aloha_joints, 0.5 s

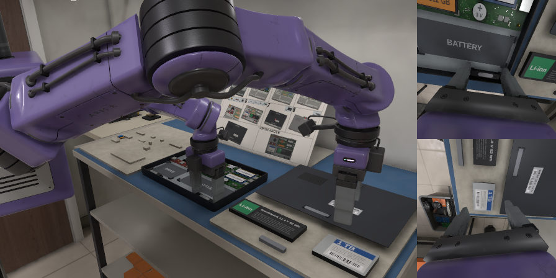R joints 129 48 31 79 98 83 -131, 554 -408 116, 0 0 -100, 87 50 0, 79. L joints 74 3 94 84 -70 -111 -49, 428 -92 26, 0 0 -100, 26 -97 0, 68. Torso joints 699. Base. Camera 94 -742 445, 44 83 -35, 87 -48 -4
[1.283, 0.055, 1.637, 1.459, -1.227, -1.934, -0.858, 0.72, 2.246, 0.836, 0.534, 1.385, 1.708, 1.446, -2.293, 0.84, 0.699, 0.000, 0.000, 0.000]

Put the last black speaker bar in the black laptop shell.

[1.351, 0.103, 1.660, 1.539, -1.132, -1.999, -0.797, 0.71, 2.144, 0.871, 0.526, 1.267, 1.732, 1.391, -2.191, 0.84, 0.698, 0.000, 0.000, 0.000]
